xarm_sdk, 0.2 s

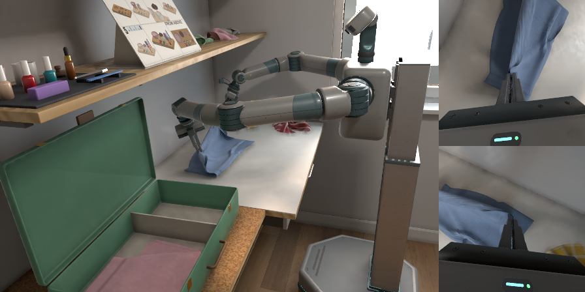R 826 -193 146, 39 31 -87, 43 -89 -12, 4. L 761 182 106, -4 -38 -93, -80 -55 26, 4. Base. Camera -26 1497 738, 42 -82 -38, -90 -43 -7
right.set_servo_cartesian([826.0, -193.5, 146.2, -172.1, -28.7, 22.1])
right.set_gripper_position(26)
left.set_servo_cartesian([761.2, 182.4, 105.5, 164.3, -16.0, -51.1])
left.set_gripper_position(28)
base.move(0.0, 0.0, 0.0)

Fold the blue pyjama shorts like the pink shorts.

right.set_servo_cartesian([844.4, -196.1, 114.4, -170.1, -28.1, 18.4])
right.set_gripper_position(38)
left.set_servo_cartesian([775.5, 180.8, 85.8, 164.4, -15.3, -49.1])
left.set_gripper_position(0)
base.move(0.1, 0.0, 0.0)
